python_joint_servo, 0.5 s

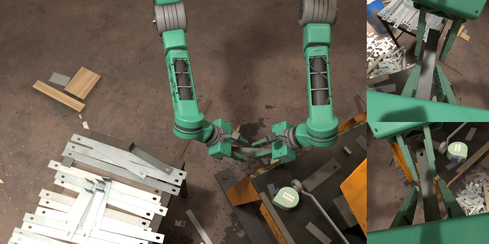R joints -8 -8 45 58 75 -99 131, 502 0 658, 10 71 -69, 99 -9 5, 48. L joints -4 -6 67 26 78 -105 118, 505 25 661, -4 -71 -71, -99 10 -5, 29. Torso joints 117. Base. Camera 994 -143 1895, -44 -4 -90, 1 100 -5
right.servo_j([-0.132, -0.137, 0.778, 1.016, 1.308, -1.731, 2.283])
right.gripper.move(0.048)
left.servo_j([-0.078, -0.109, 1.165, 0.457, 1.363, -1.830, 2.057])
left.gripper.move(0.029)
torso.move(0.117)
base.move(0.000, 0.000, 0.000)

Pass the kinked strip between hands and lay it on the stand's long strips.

right.servo_j([-0.133, -0.138, 0.777, 1.016, 1.306, -1.728, 2.283])
right.gripper.move(0.008)
left.servo_j([-0.077, -0.108, 1.165, 0.457, 1.365, -1.831, 2.057])
left.gripper.move(0.001)
